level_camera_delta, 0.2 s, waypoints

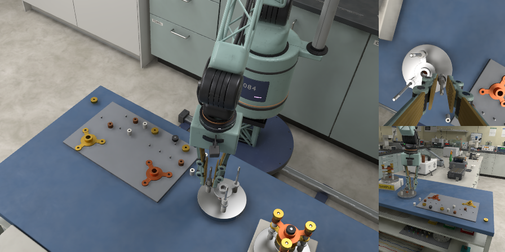R 97 993 739, 0 100 0, -97 0 23, 22. Base. Camera 1939, 3 73 69, 100 -4 0

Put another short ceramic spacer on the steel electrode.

R500485500500500500506 B500500500
